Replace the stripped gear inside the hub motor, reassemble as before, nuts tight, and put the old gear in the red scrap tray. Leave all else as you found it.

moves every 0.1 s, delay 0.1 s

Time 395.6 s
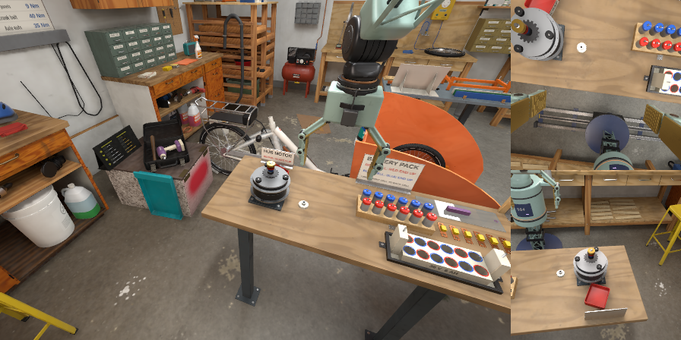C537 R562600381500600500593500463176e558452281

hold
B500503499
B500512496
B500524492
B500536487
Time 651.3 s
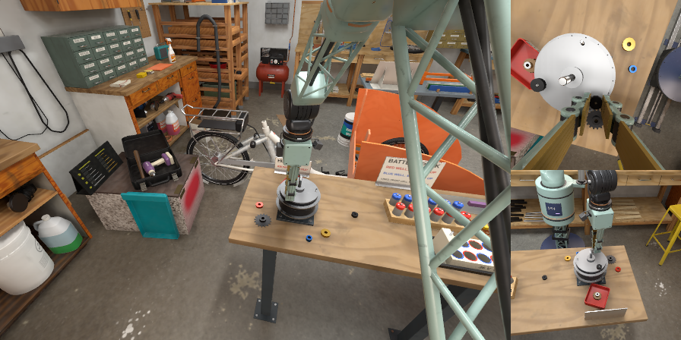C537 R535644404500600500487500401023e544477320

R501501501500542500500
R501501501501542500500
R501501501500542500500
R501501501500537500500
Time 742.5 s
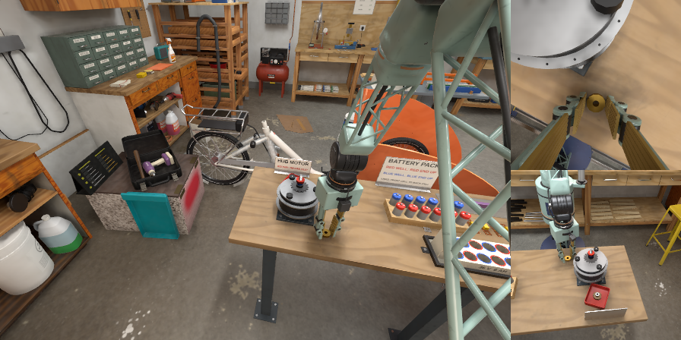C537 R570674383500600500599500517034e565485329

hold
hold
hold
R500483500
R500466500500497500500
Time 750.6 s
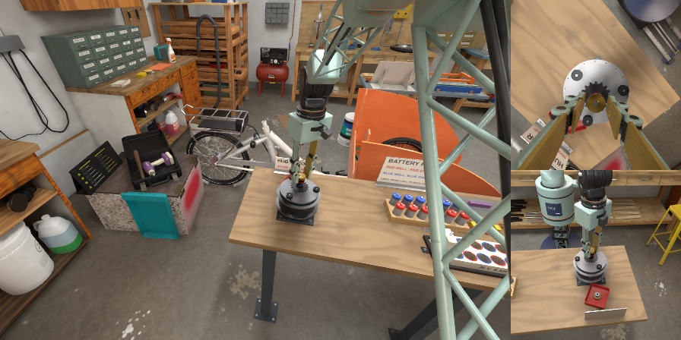C537 R546632416500600500411500453044e551477321

R500500500500488500500
R500500500500472500500
R500500500500462500500
R500499500500459500500
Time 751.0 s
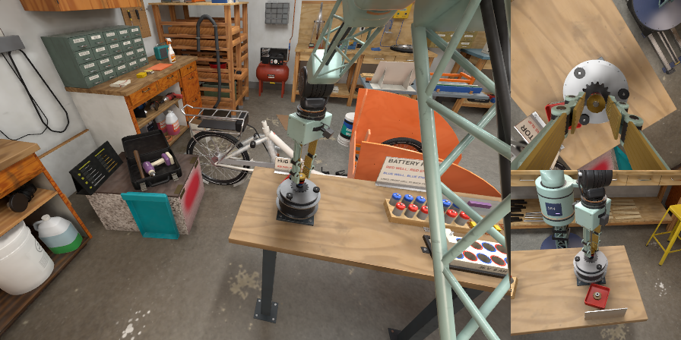C537 R546632416500600500423500437044e551477321

R500499500500459500500
R500500500500459500500
R500500500500460500500
R500500500500460500500
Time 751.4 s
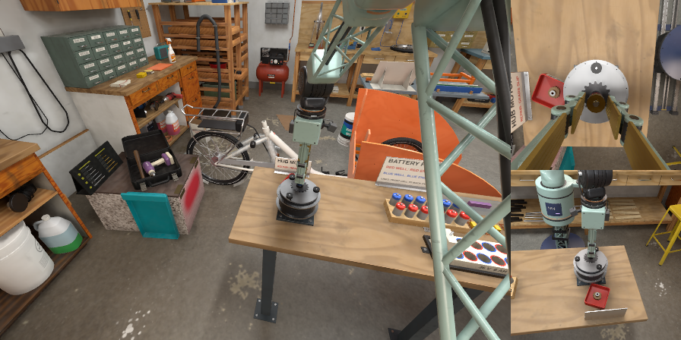C537 R546631416500600500474500403044e551477321

R500500500500460500500
R500500500500460500500
R500500500500460500500
R500500500500459500500
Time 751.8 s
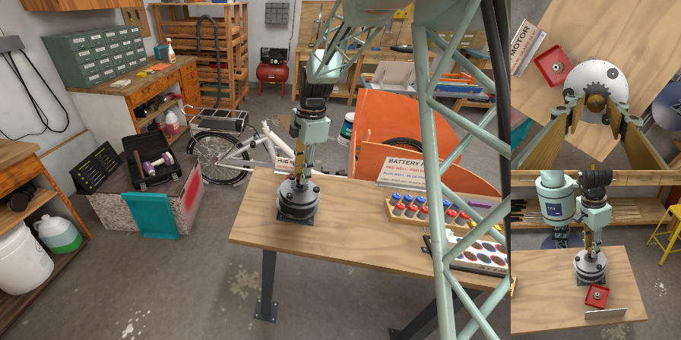C537 R546631416500600500541500409044e551477321

R500500500500459500500
R500500500500460500500
R500500500500460500500
R500500500500460500500
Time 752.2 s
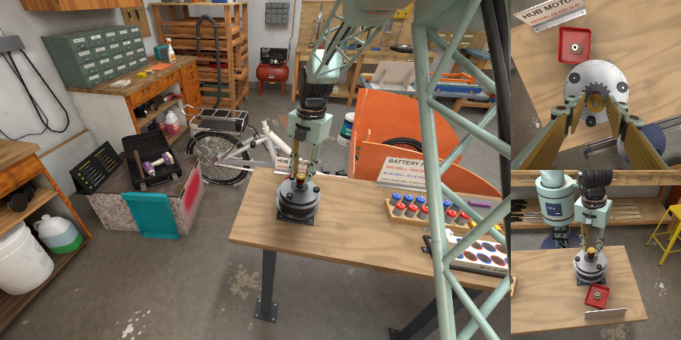C537 R546631416500600500582500442044e551477321

R500500500500460500500
R500500500500460500500
R500500500500460500500
R500500500500460500500
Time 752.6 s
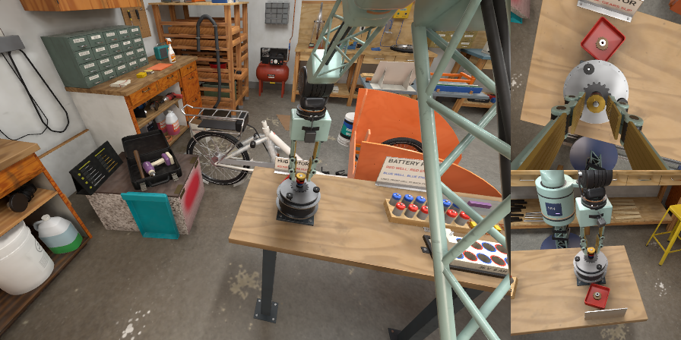C537 R546631416500600500600500500044e551477321

R500500500500459500500
R500499500500459500500
R500499500500460500500
R500500500500460500500
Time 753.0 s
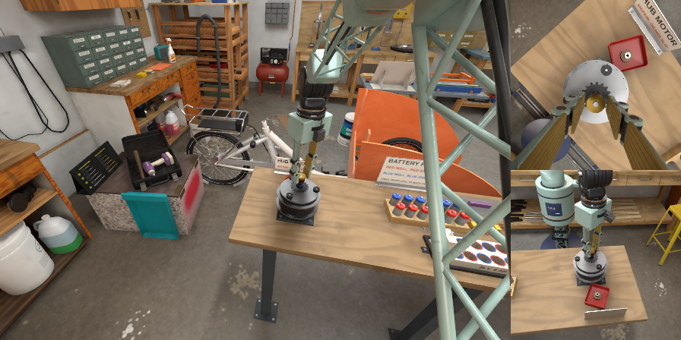C537 R546631416500600500582500558044e551477321

R500500500500460500500
R500500500500460500500
R500500500500460500500
R500500500500460500500
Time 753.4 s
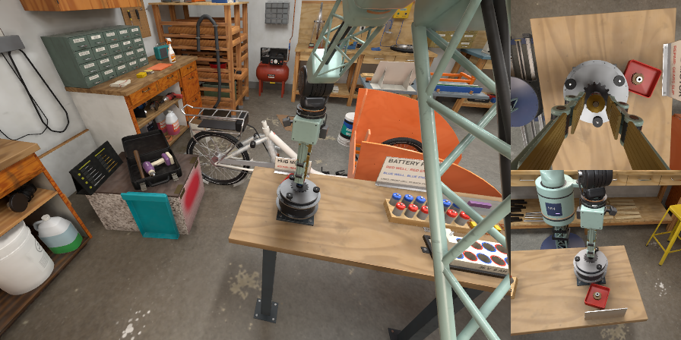C537 R546631416500600500534500594044e551477321

R500500500500459500500
R501499499501460500500
R500500500501462500500
R500500500500475500500
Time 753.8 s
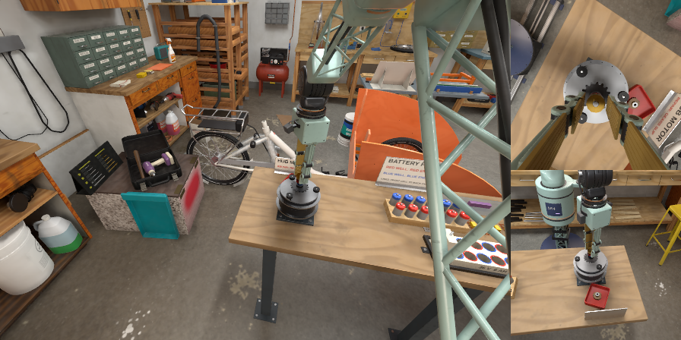C537 R547631416500600500474500597044e551477320

hold
R500500500500499500500
R500499499500500500460
R500500500500500500460
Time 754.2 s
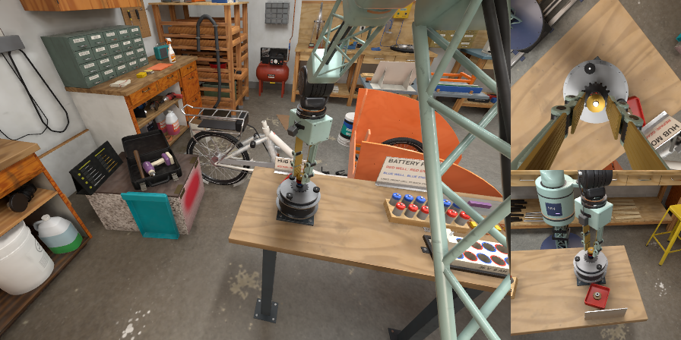C537 R546631416500600500453500588044e551477321

R500500500500500500460
R500500500500500500460
R500500500500500500467
hold
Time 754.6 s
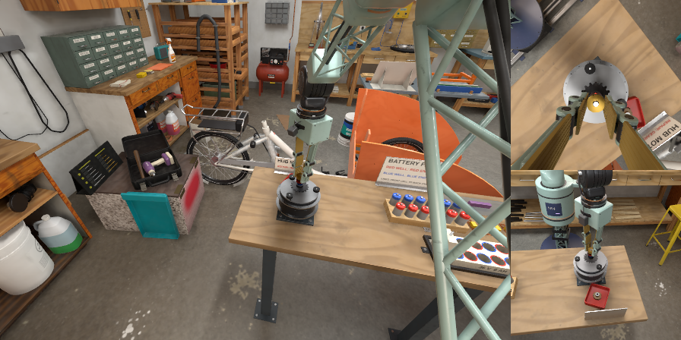C537 R546631416500600500453500588032e551477321

R500500500500502500500
R500500500500516500500
R500500500500531500500
R500500500500539500500
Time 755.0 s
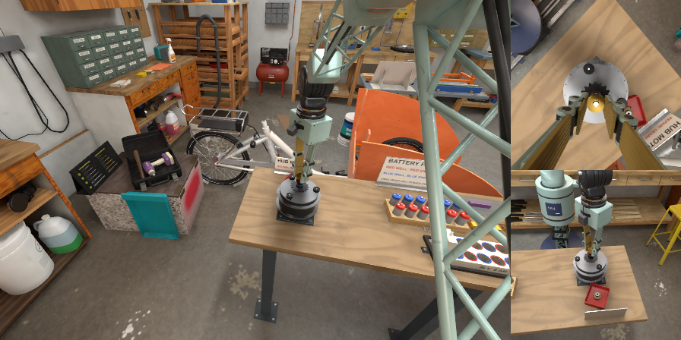C537 R546631416500600500462500592032e551477321

R500500500500541500500
R500500500500541500500
R500500500500540500500
R500500500500540500500
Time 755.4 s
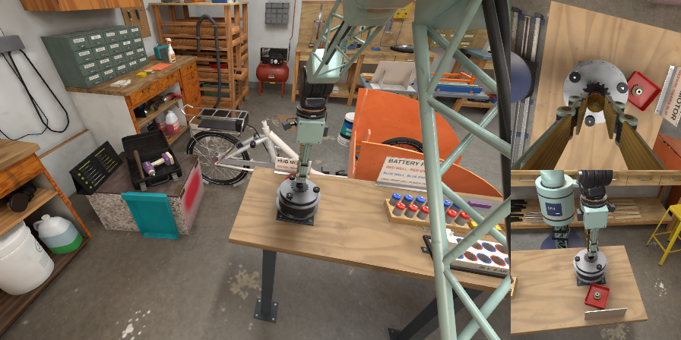C537 R546631416500600500521500598032e551477321

R500500500500540500500
R500500500500540500500
R500500500500540500500
R500500500500541500500
